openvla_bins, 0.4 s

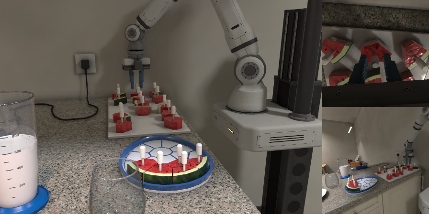R -105 -92 1242, 1 96 28, 95 -10 31, 28. Camera 323, -1 -96 -28

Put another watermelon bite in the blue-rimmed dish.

128 128 128 128 128 128 21
